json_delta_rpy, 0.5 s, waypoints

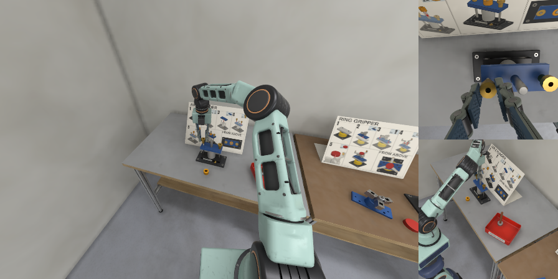R 621 196 177, 0 0 -100, -3 -100 0, 24. Base. Camera 4 138 716, 75 3 -67, 4 -100 0

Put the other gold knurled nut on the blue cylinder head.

{"arm": {"position": {"x": 0.1, "y": 0.0, "z": -5.5}, "grip": 0.15}, "base": {"forward": -0.1, "left": 0.0, "turn_left": 0.0}}
